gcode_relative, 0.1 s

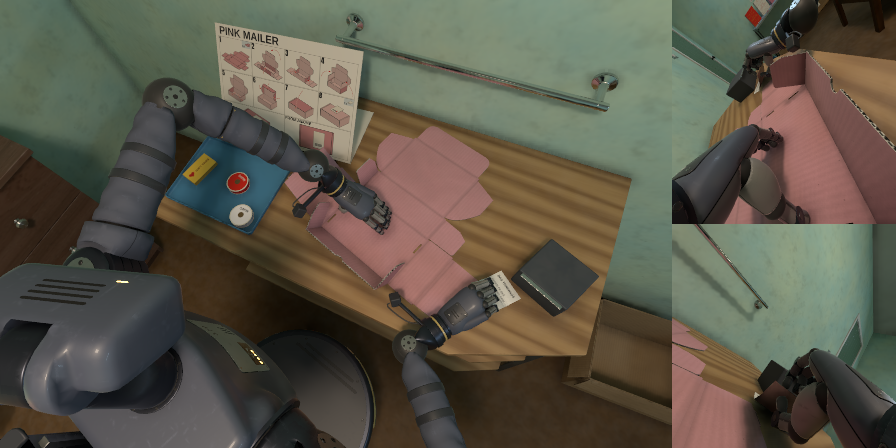R 532 -276 40, 76 -28 -59, 55 -21 81, 4, tips 18 31 107, 19 57 108, 6 44 74, -10 40 66, -21 39 60. L 521 63 15, 14 0 -99, -10 100 -2, 96, tips 16 11 122, 21 -106 124, 4 -107 125, -13 -107 122, -28 -104 102. Base. Camera 203 -248 945, 26 35 -90, 62 -78 -12

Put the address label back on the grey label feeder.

T1 G91 G1 X0.0 Y0.0 Z0.0 A0.0 B0.0 C0.0 S0.1
T1 M100 (thumb) -0.2 1.3 -0.9
T1 M100 (index) 0.1 -1.4 -0.9
T2 G91 G1 X0.0 Y0.0 Z0.0 A0.0 B0.0 C0.0 S87.3
